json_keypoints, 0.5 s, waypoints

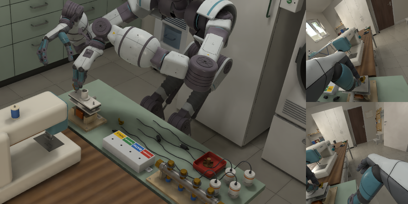R 773 -149 163, 27 65 -71, 92 -39 0, 91, tips 21 2 153, 30 113 155, 6 113 155. L 820 56 146, 15 -2 -99, -89 -43 -13, 0, tips 21 -48 153, 25 -68 155, 9 -55 79. Base. Camera 1897 1350 1211, -64 -53 -55, -68 72 10
{"right": {"points": [740.8, -227.0, 247.9, 722.0, -127.5, 163.0, 824.0, -170.1, 162.5], "thumb": [21.4, 2.3, 153.3], "index": [29.6, 113.5, 155.0], "middle": [6.1, 113.0, 154.8]}, "left": {"points": [802.6, 58.1, 265.1, 811.3, 51.9, 145.1, 829.2, 60.5, 147.7], "thumb": [21.3, -47.8, 153.0], "index": [25.0, -67.7, 154.7], "middle": [8.7, -54.8, 79.1]}, "base": [0.0, 0.0, 0.000]}

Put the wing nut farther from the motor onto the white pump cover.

{"right": {"points": [740.9, -226.1, 248.2, 722.1, -126.7, 163.2, 824.2, -169.3, 162.8], "thumb": [21.8, 3.0, 153.2], "index": [29.5, 113.7, 155.0], "middle": [6.1, 113.2, 154.8]}, "left": {"points": [798.5, 61.4, 258.5, 809.7, 53.5, 138.8, 827.7, 62.1, 141.6], "thumb": [22.3, -57.6, 149.1], "index": [26.7, -57.1, 150.9], "middle": [8.7, -54.8, 79.0]}, "base": [0.5, 0.1, 0.000]}
